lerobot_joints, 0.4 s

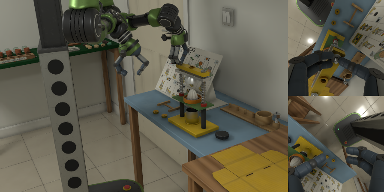R joints -69 -46 134 -40 -91 -86, 181 -161 280, 0 0 -100, -91 43 0, 42, tips 0 -30 130, 12 29 131, -12 29 131. L joints -52 10 91 -42 -98 -95, 418 -88 281, 3 -1 -100, 77 64 2, 10, tips 0 14 128, 12 -13 131, -12 -14 131. Torso joints 837. Base. Camera -57 -1525 732, 19 91 -37, 97 -23 -7
{"right_j1.pos": -68.6, "right_j2.pos": -45.8, "right_j3.pos": 134.3, "right_j4.pos": -40.0, "right_j5.pos": -91.3, "right_j6.pos": -86.2, "right_grip.pos": 33, "right_thumb_x.pos": 0.0, "right_thumb_y.pos": -29.9, "right_thumb_z.pos": 129.8, "right_index_x.pos": 11.5, "right_index_y.pos": 28.9, "right_index_z.pos": 131.0, "right_middle_x.pos": -11.5, "right_middle_y.pos": 29.0, "right_middle_z.pos": 130.9, "left_j1.pos": -51.9, "left_j2.pos": 9.9, "left_j3.pos": 90.8, "left_j4.pos": -41.6, "left_j5.pos": -97.7, "left_j6.pos": -94.9, "left_grip.pos": 8, "left_thumb_x.pos": 0.0, "left_thumb_y.pos": 14.1, "left_thumb_z.pos": 128.1, "left_index_x.pos": 11.5, "left_index_y.pos": -13.2, "left_index_z.pos": 130.7, "left_middle_x.pos": -11.5, "left_middle_y.pos": -13.6, "left_middle_z.pos": 130.9, "t1.pos": 837.3, "forward.pos": 0.0, "left.pos": 0.0, "turn_left.pos": 0.0}

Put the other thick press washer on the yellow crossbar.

{"right_j1.pos": -68.5, "right_j2.pos": -45.9, "right_j3.pos": 134.3, "right_j4.pos": -40.0, "right_j5.pos": -91.2, "right_j6.pos": -86.2, "right_grip.pos": 33, "right_thumb_x.pos": 0.0, "right_thumb_y.pos": -30.0, "right_thumb_z.pos": 129.7, "right_index_x.pos": 11.5, "right_index_y.pos": 29.0, "right_index_z.pos": 130.9, "right_middle_x.pos": -11.5, "right_middle_y.pos": 29.1, "right_middle_z.pos": 130.8, "left_j1.pos": -51.9, "left_j2.pos": 10.0, "left_j3.pos": 90.7, "left_j4.pos": -41.6, "left_j5.pos": -97.7, "left_j6.pos": -94.9, "left_grip.pos": 7, "left_thumb_x.pos": 0.0, "left_thumb_y.pos": 13.1, "left_thumb_z.pos": 128.1, "left_index_x.pos": 11.5, "left_index_y.pos": -13.2, "left_index_z.pos": 131.7, "left_middle_x.pos": -11.5, "left_middle_y.pos": -14.6, "left_middle_z.pos": 130.9, "t1.pos": 837.3, "forward.pos": 0.0, "left.pos": 0.0, "turn_left.pos": 0.0}
